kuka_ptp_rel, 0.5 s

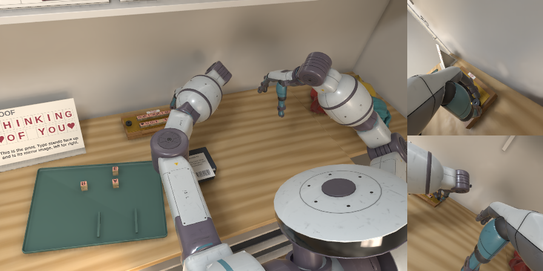R joints 107 55 -40 117 -116 101 -135, 720 -282 246, 0 0 -100, 100 0 0, 119, tips 21 -14 152, 30 130 154, 6 130 155. L joints 123 0 -86 49 51 -109 114, 954 -27 48, 1 1 -100, -33 -95 -1, 19, tips 21 -38 154, 34 -77 155, 9 -77 155. Torso joints 277. Base. Camera -13 418 1018, 60 -35 -72, -39 -91 12

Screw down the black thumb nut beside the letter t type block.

R: PTP_REL {A1 0.11, A2 -0.09, A3 -0.04, A4 0.03, A5 -0.02, A6 0.12, A7 0.06}
L: PTP_REL {A1 0.22, A2 5.35, A3 -0.90, A4 9.93, A5 -1.03, A6 5.98, A7 -8.68}
L: GRIP(1.4)
L: SET_thumb({thumb_x 0.8, thumb_y -10.1, thumb_z -2.7})
L: SET_index({index_x -0.4, index_y -0.4, index_z -0.9})
L: SET_middle({middle_x 0.1, middle_y 1.1, middle_z -1.3})
